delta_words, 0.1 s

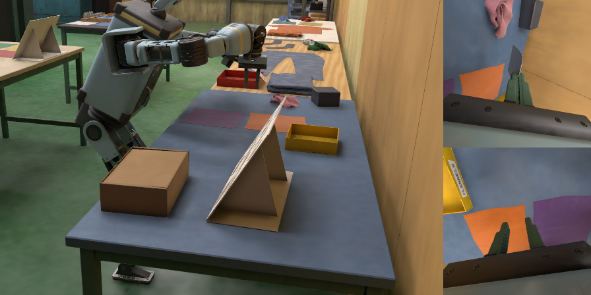R 137 471 2037, 0 100 0, -99 0 12, 30. L 145 459 2397, 87 47 -11, 47 -88 -5, 0. Base. Camera 662, 1 34 94, 100 -3 0

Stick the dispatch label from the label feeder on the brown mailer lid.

R right 0 L right 0 open 1 B499498500
